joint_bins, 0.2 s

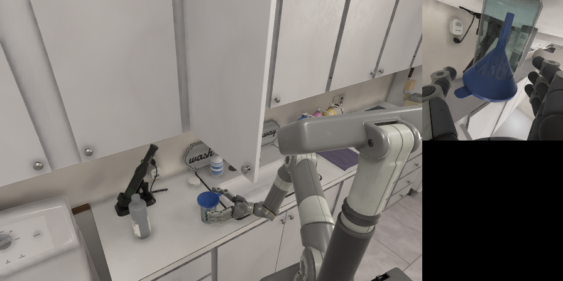R joints 26 69 10 102 -52 -94 -65, 678 87 121, 56 83 1, -81 55 -19, 136, tips 0 -81 177, 30 79 178, 0 79 178, -30 79 178. Torso joints 920. Camera -237 467 1096, 79 -32 -52, -38 -92 -1

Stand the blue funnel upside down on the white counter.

125 129 130 126 130 131 127 225 128 129 128 128 128 128 128 128 128 128 128 128 128
